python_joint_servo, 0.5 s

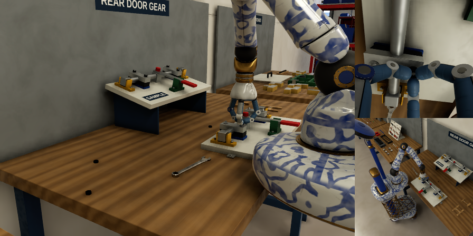R joints -16 37 -58 128 48 42 124, 359 -192 74, 0 -1 -100, -94 34 0, 8, tips 0 -12 131, 10 5 132, -11 5 131. Torso joints 579. Base. Camera -4 796 376, 52 -81 -26, -84 -54 0
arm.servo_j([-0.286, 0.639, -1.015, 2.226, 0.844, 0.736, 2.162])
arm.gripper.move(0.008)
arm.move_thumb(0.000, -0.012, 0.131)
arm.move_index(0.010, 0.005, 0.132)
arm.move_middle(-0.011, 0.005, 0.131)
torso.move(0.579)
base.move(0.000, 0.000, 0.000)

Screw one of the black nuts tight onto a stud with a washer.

arm.servo_j([-0.260, 0.609, -0.967, 2.224, 0.796, 0.708, 1.991])
arm.gripper.move(0.011)
arm.move_thumb(0.000, -0.015, 0.131)
arm.move_index(0.011, 0.005, 0.132)
arm.move_middle(-0.011, 0.006, 0.131)
